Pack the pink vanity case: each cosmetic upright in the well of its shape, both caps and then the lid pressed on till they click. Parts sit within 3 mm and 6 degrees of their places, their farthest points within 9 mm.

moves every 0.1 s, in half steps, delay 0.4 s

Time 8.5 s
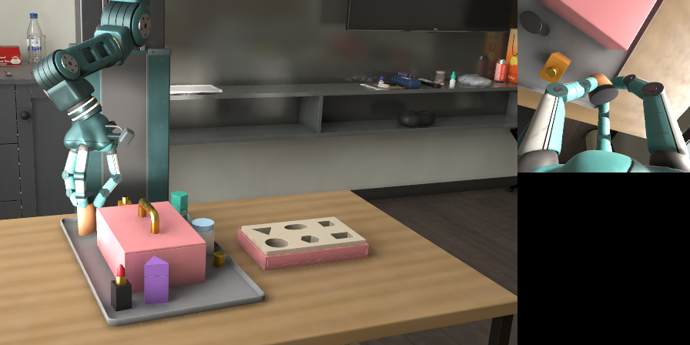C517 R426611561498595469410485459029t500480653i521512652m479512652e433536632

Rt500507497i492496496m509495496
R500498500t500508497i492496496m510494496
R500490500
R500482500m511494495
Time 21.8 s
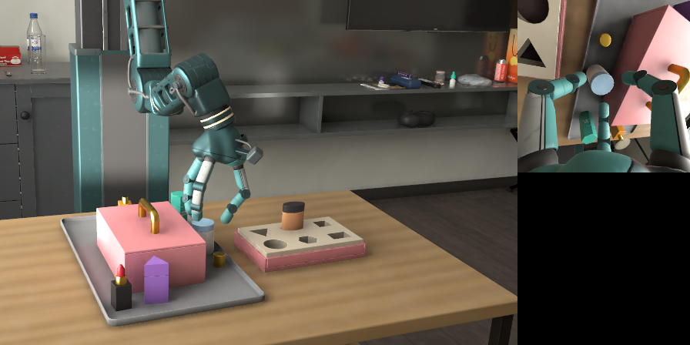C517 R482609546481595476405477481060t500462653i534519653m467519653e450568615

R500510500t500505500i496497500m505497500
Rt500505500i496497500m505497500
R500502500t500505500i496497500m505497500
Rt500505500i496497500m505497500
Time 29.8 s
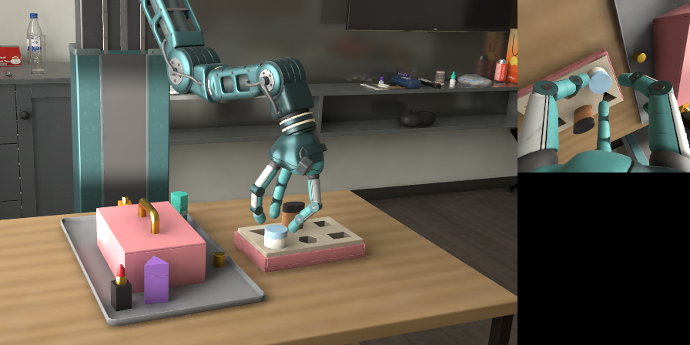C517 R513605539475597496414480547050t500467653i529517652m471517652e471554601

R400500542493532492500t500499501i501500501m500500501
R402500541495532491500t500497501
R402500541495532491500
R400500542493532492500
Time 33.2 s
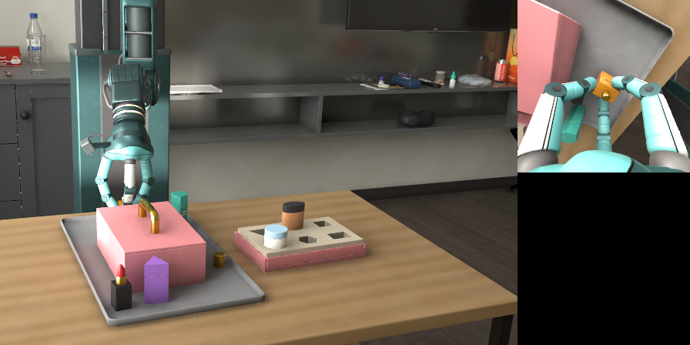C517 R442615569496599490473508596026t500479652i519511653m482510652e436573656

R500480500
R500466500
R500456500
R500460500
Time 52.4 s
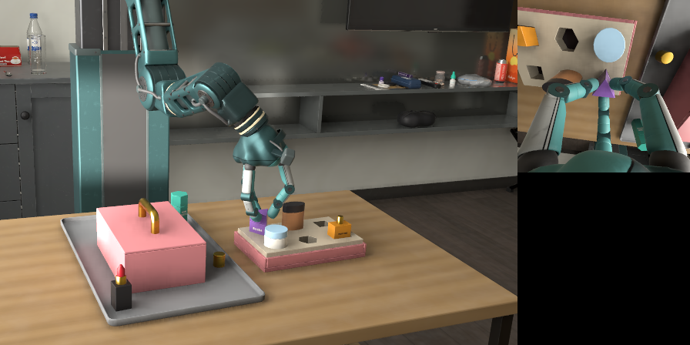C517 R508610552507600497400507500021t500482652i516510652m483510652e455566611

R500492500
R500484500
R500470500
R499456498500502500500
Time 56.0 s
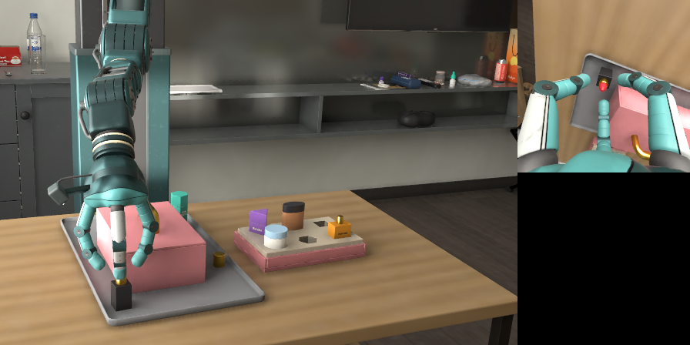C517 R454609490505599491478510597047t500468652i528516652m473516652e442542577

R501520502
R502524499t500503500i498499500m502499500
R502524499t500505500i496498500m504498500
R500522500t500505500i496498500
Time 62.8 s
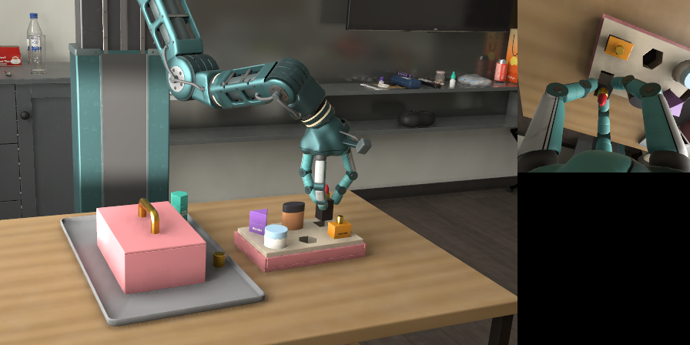C517 R538607566508600501403508478024t500481652i519511652m482511652e471559609

R500514500i486493493m514494494
R500512500i486493493m514494494
R500508500i485493493m514494494
R500506500i486493493m514494493
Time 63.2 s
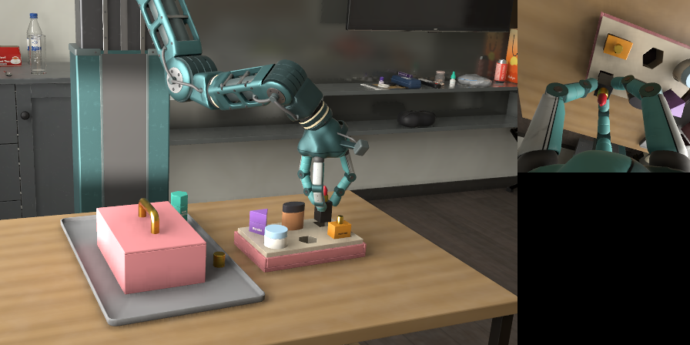C517 R538608566509600501403509479024t500481652i519511652m482511652e470560609

Ri486493493m514494493
Ri486493493m514494493
Ri485493493m514494494
Ri485493493m514494494
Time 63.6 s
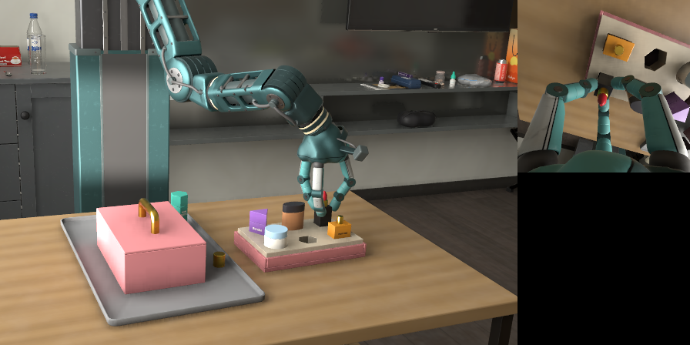C517 R538610566509600501403509479024t500481652i519511652m482511652e470560609

R500500500i485493493m514494494
R500504500i485494493m514494493
R500510500i485494493m514494493
R500518500i485494493m514494493
R498524501i485494493m514494494
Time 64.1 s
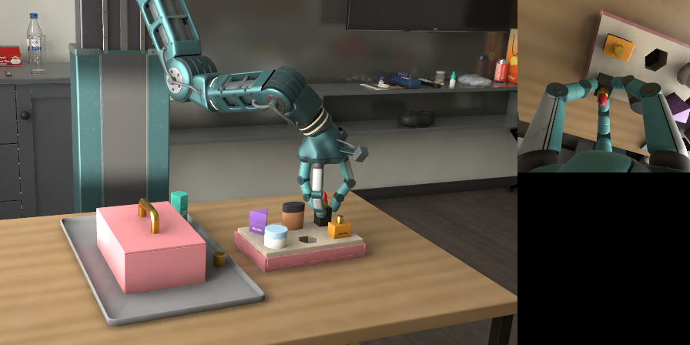C517 R538611566509600501403509479024t500481652i519511652m482511652e470560609

R498520501i485494493m514494494
R500512500t500506497i489495495m511495495
Rt500502499i496498498m504498498
Rt500499500i501500500m499500500
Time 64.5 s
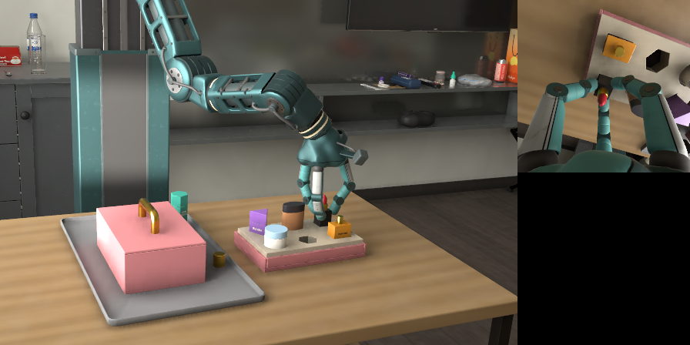C517 R538613566509600501403509479024t500481652i519511652m482511652e470560609

R500498500t500499500
Rt500498500i501501500m499501500
Rt500498500i502501500m498501500
Rt500496500i503502500m496502500
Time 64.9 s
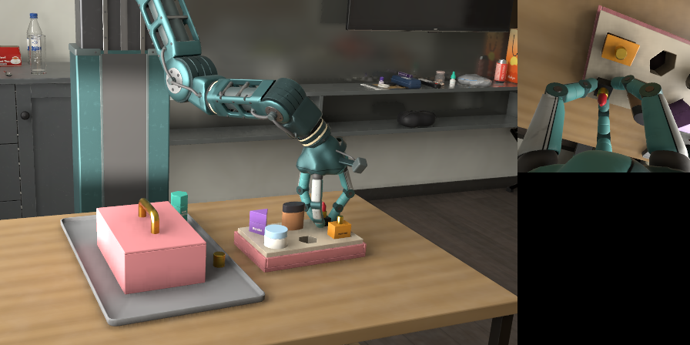C517 R538616566509600501403509479026t500481652i519511652m481511652e469560610

Rm497502500
Rt500496500i501501500m499501500
R500494500
R500486500
R500472500
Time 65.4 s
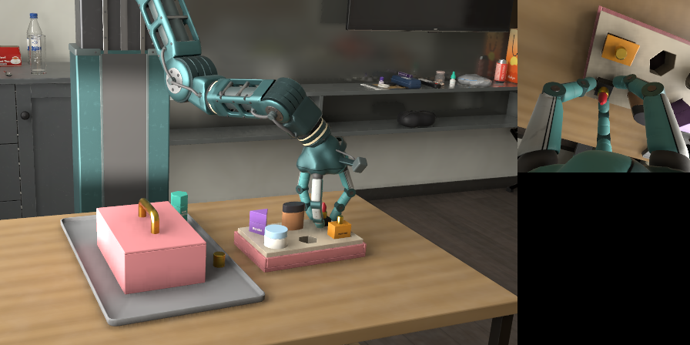C517 R538616566509600501403509479032t500477652i522513653m478513652e469560610

R498456501
R496444500
R491438500
R476444502497502499500
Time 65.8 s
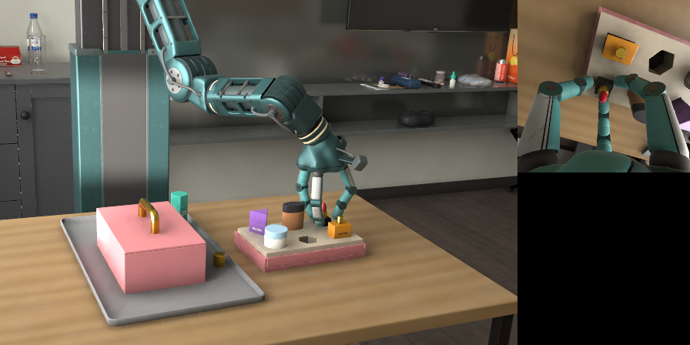C517 R538614566509600501403509479037t500474652i523513653m477513652e469560610

R453460506494500501500t500498500i501501500m499501500
R426480511492500502500t500494500i505503500m494503500
R407494513489500501500
R393502514487500501500t500496500
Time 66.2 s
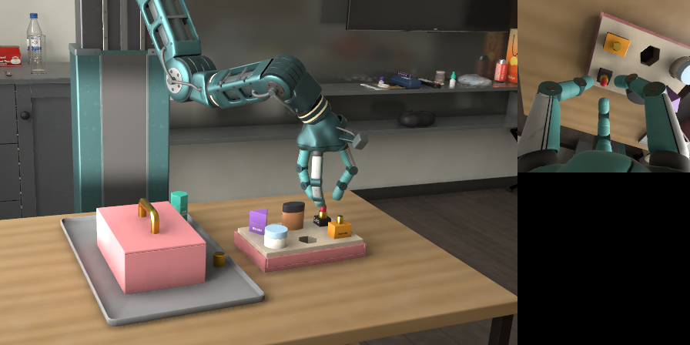C517 R537603566509600500403509479037t500473652i523513653m477513652e469560609

R389504514485500502500i502501500
R387506515486500503500
R389508514486500503500
R389508514485500502500
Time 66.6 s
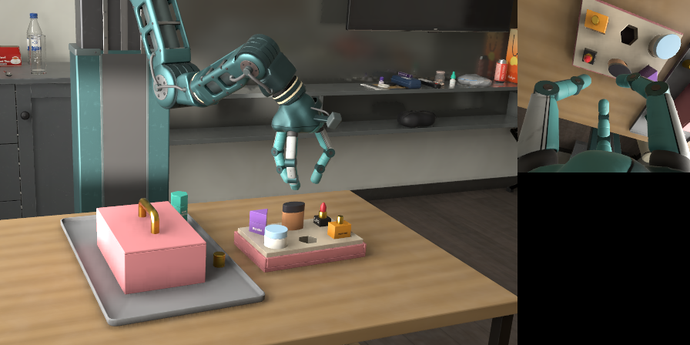C517 R522598568509599494402507479046t500469652i527515653m473516652e461566615

R389508514485500502500
R393508514488500502500
R401512512488500502500
R423516509490500503500
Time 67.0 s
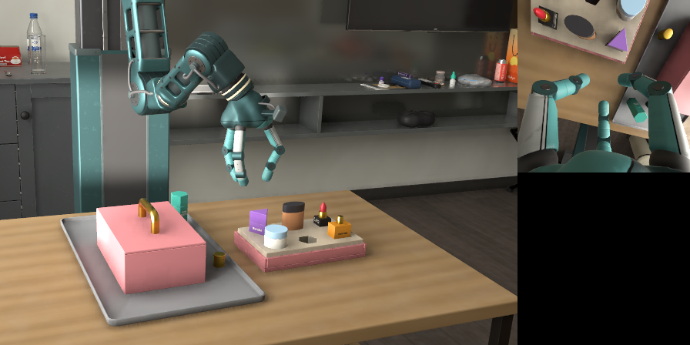C517 R498599571508598483402504479049t500467652i529516653m471517652e446572628

R446518505492500502500
R470516500
R487514498
hold
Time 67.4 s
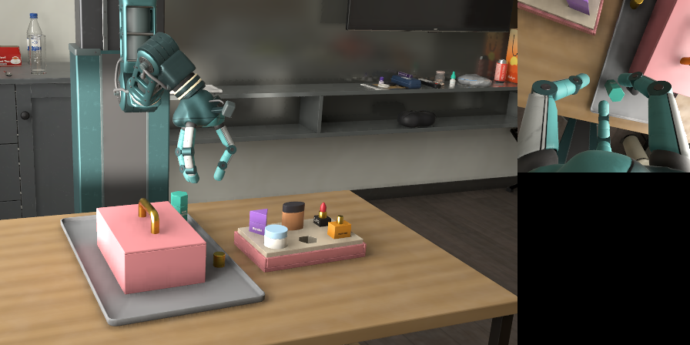C517 R476600574508596473402502478050t500467652i529517653m471517652e437574643

R500504500
hold
hold
R499508498
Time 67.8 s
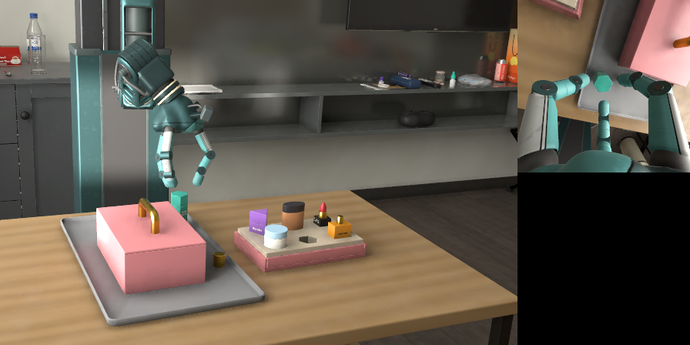C517 R468603574508595470402501478050t500467652i529517653m471517652e436574648

R499518498t500502500i497498500m502499500
R499526498t500504500i495497500m504498500
R500530496t500504500m504498500
R500526496t500504500i495497500m504498500
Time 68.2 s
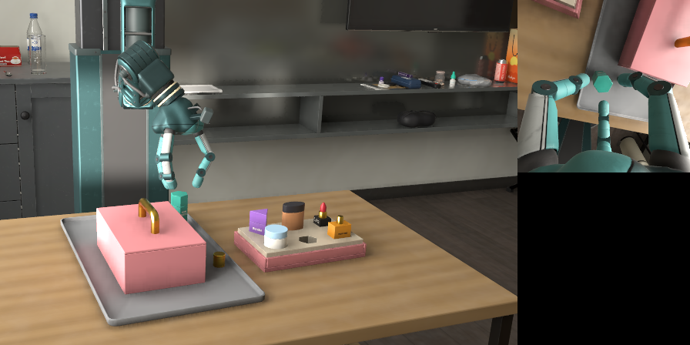C517 R468604574507595470402500478050t500467652i529517653m471517652e436574648

R501518497t500504500i495497500m504498500
Rt500504500i495497500m504498500
Rt500504500i495497500m504498500
Rt500504500i495497500m504498500
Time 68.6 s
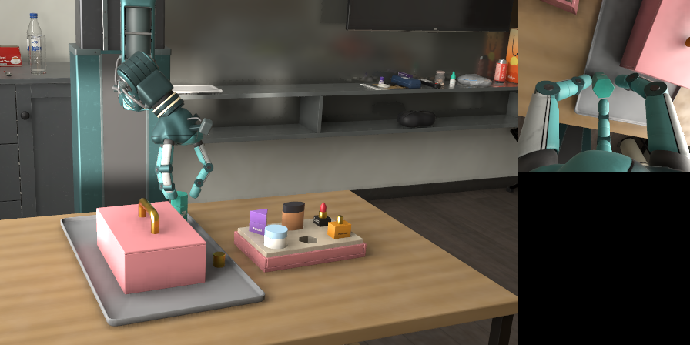C517 R467610574507595470402500478041t500471652i524514653m475515652e436574649

Rt500504500i495497500m504498500
R500500500t500501500i498499499m501500500
Rt500504498i493496496m506497497
Rt500508496i488493493m511494494
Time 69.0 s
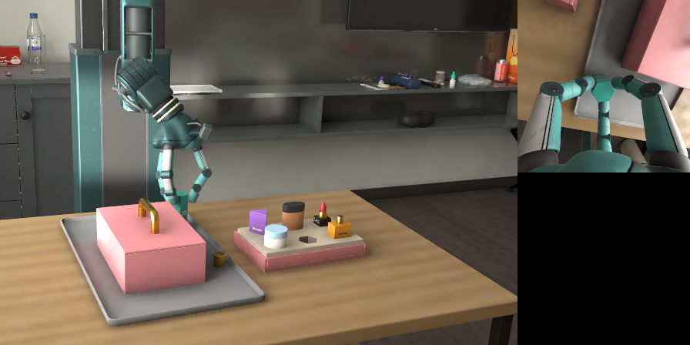C517 R467611573507595470402500478030t500476652i519511653m479512652e436574650

Rt500511495i485491492m514492493
R500498500t500509496i488493494m511494495
R500490500t500507497i491494495m509495496
R500480500i491494496
R500468500
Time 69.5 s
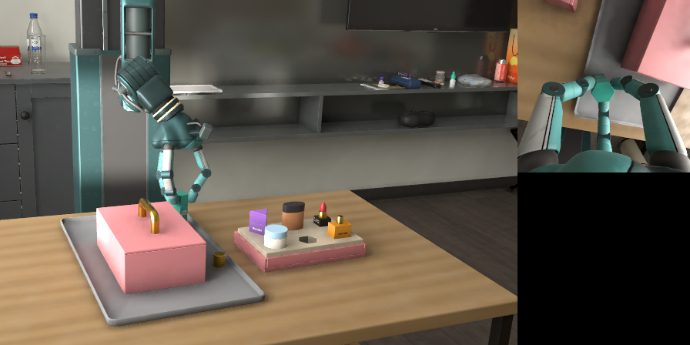C517 R467611573507595470402500478027t500477652i517510652m481511652e436574650

R500458500
R500462500
R500474500
R500486500
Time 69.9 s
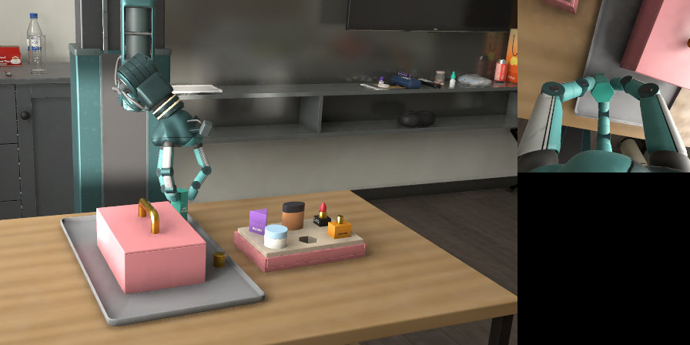C517 R467609573507595470402500478026t500477652i517510652m481511652e436574649

hold
hold
hold
R503494498
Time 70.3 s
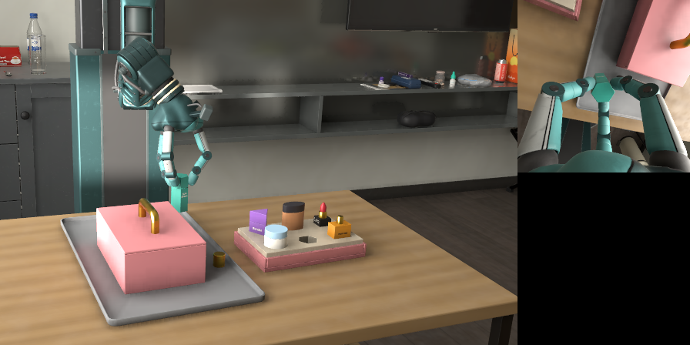C517 R467602573507595470402500478026t500477652i517510652m481511652e437574647

R509488495501498502500
R524480489501492502500
R541474479500484500500
R565474468500476500500
R583474460503472501500
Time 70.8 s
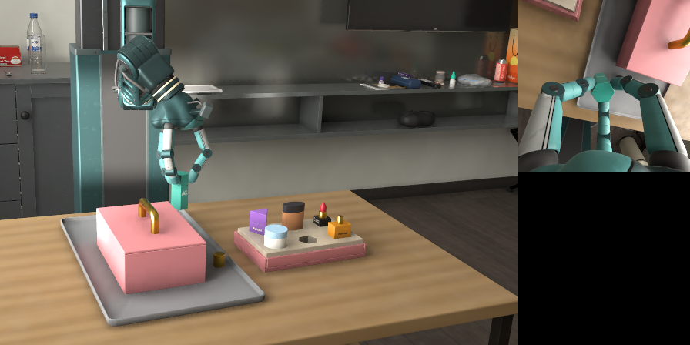C517 R468601573507595470402500478026t500477652i517510652m481511652e437574646

R593476457503468501500
R596478455503466501500t500508497i489493495m510493495
R598478454503466501500t500509497i488492494m511493495
R598476454503466501500t500510496i487492493m513492494
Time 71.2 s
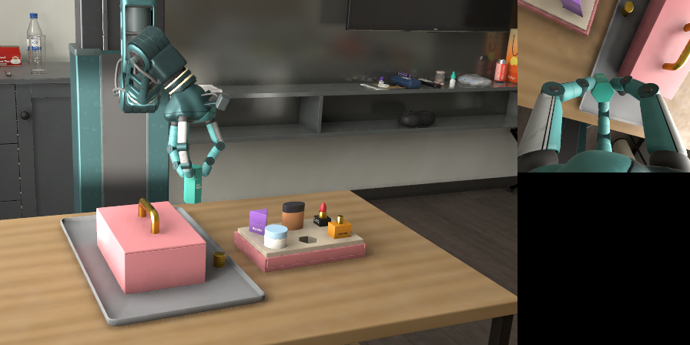C517 R476596569510595471405500468026t500477652i517510652m481511652e439574636

R596476455502466499500i487492493
R596478455502466499500m512492494
R593482457502468499500i487492494m512492494
R586490461502470499500
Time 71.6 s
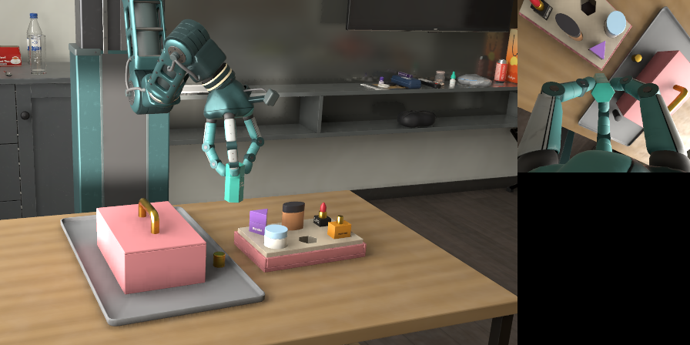C517 R497591560514596476416499446026t500477652i517510652m481511652e450569616

R568508469502476499500
R549528477500482500500
R525546488500490500500
R509554495
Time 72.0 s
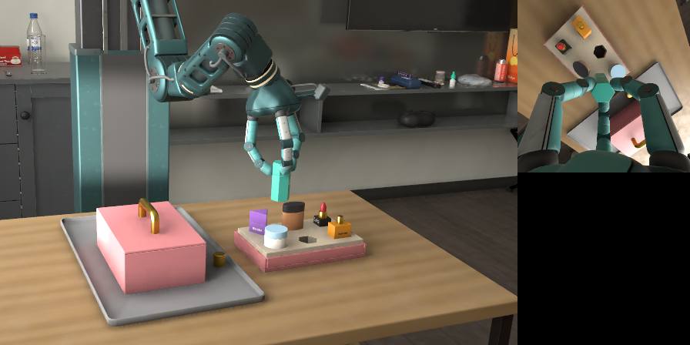C517 R518587550519596482432500427026t500477652i517510652m481511652e463557600

R502550499
R498538501m512492494
R498522501t500509497i490493495m510493495
R500512500t500507497i492494496m508494496
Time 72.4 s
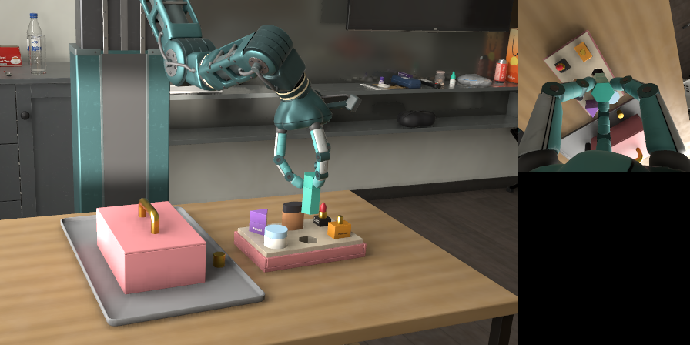C517 R529592545521597486443501418026t500477652i517510652m481511652e471549593

R500506500i492494496m508494496
Ri492494496m508494496
Ri492494496m508494496
Ri492494496m508494496
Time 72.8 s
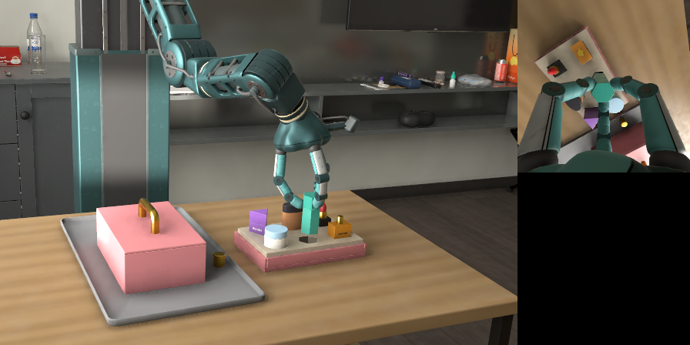C517 R529600545521597486443501418026t500477652i517510652m481511652e470550594

Ri492494496m508493496
R497500499i492494496m508493496
R497504499500502500500i492493496m508493496
R497508499i492493496m508493496
R498512501i492493496m508493496
R498514501i492493496m508493496
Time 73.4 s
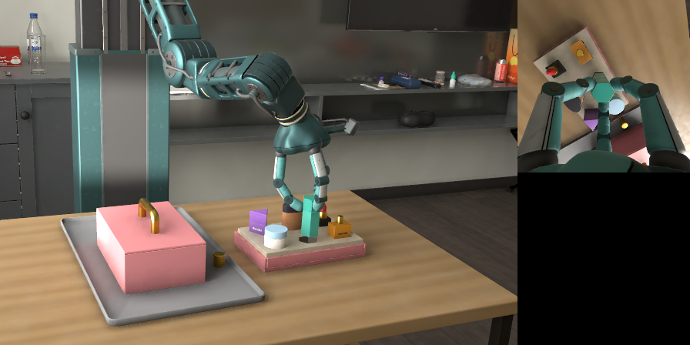C517 R529601545522597486443501418026t500477652i517510652m481511652e470550594

R498514501i492493496m508493496
R500510500i492493496m508493496
R500506500i492493496m508493496
Ri492493496m508493496
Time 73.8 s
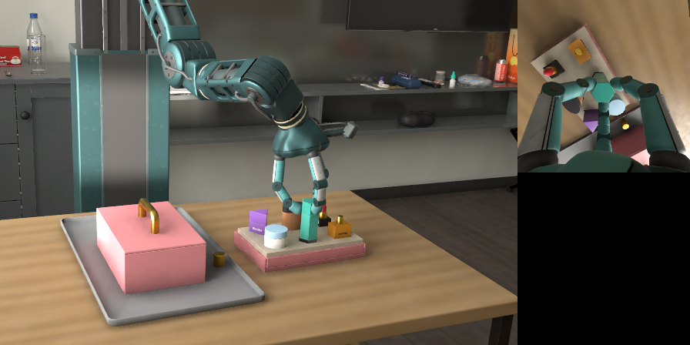C517 R529603545521597485442501419026t500477652i517510652m481511652e470550594

Ri492493496m508493496
Ri492493496m508493496
Ri492493496m508493496
R500500500i492493496m508493496
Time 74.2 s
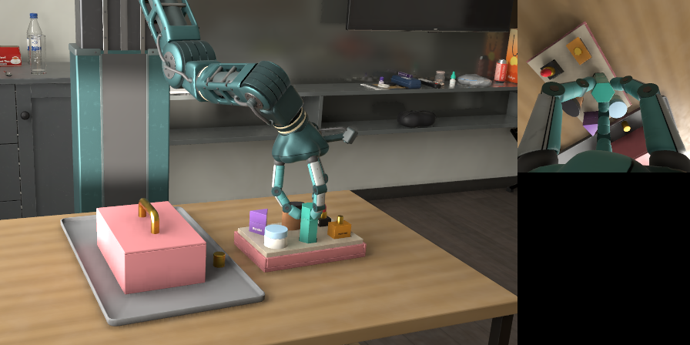C517 R529605545521597485442501419026t500477652i517510652m481511652e470550594

R500504500i492493496m508493496
R500510500i492493496m508493496
R500518500i492493496m508493496
R500522500i492493496m508493496
R500520500i492493496m508493496
R500514500t500506498i494495497m506495497
Rt500502499i498498499m502498499
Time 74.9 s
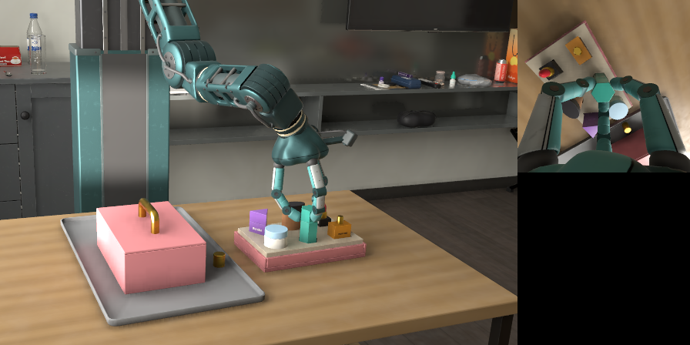C517 R529607545521597486442501419026t500477652i517510652m481511652e470550594

Rt500499500i501500500m499500500
R500498500t500499500m499501500
Rt500498500i501501500m499501500
Rt500498500i502501500m498501500
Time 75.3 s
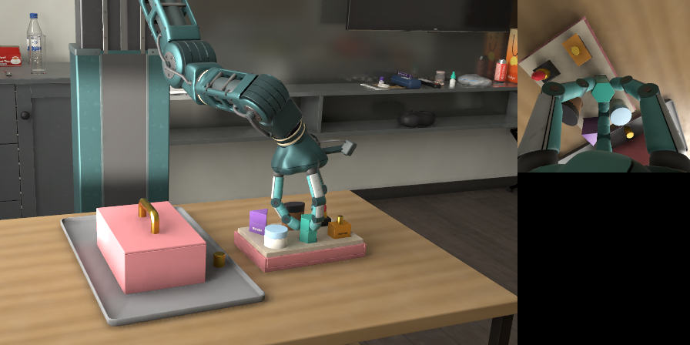C517 R529611545521597486442501419027t500477652i517510653m481511652e470550594

Rt500497500i503502500m497502500
Rt500498500i504502500m498501500
R500498500i504503500m498501500
R500492500
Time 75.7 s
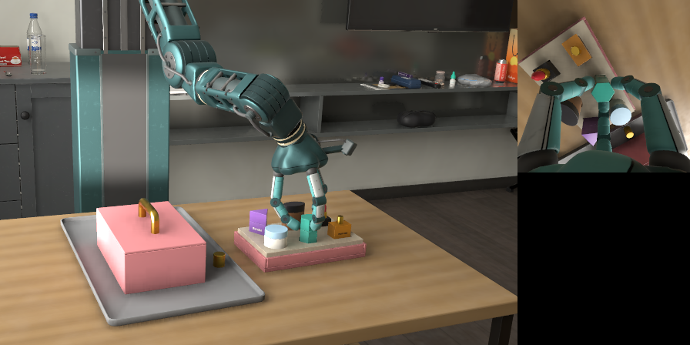C517 R529610545521597486442501419031t500475652i519511653m479512652e470550594

R498484501
R496472500501502502500
R489464497501506502500
R479466491502512503500
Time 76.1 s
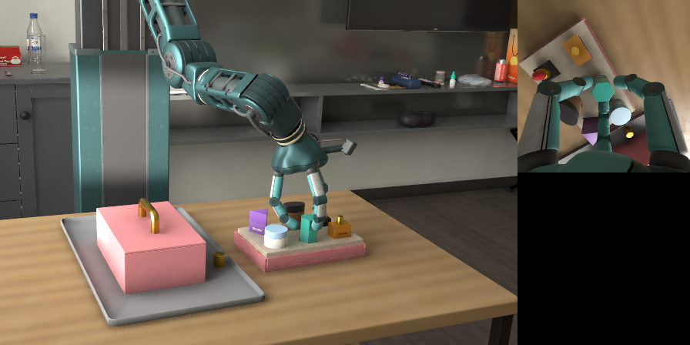C517 R529610545521597485442501419038t500472652i523513653m476514652e470550594

R464478486504518507500
R450490480505526509500
R441502476506530510500
R435510474506532510500
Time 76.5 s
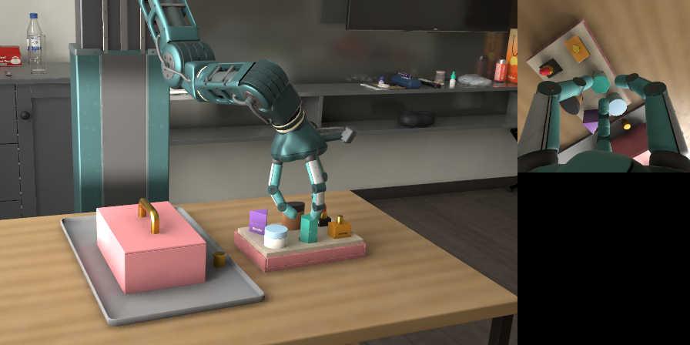C517 R527604545520597485440500420039t500472652i524514653m476514652e469551594

R435512474506534510500
R435512474506534510500
R433512474507534512500
R433512474507534512500
